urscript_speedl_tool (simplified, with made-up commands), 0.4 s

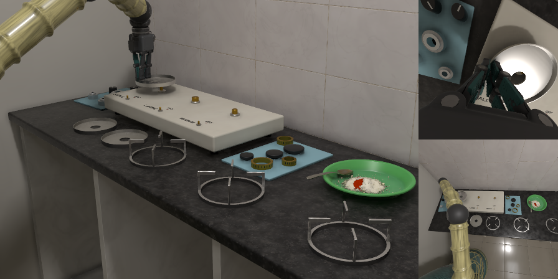R -256 472 2052, -1 100 0, 73 0 -69, 5. Base. Camera 597, -1 34 94, 100 2 0

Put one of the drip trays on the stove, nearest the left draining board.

speedl(in_tool([0.028, 0.034, 0.037, 0.00, 0.00, 0.00]), a=5)
rq_move(255)
set_base([0.000, 0.000, 0.000])
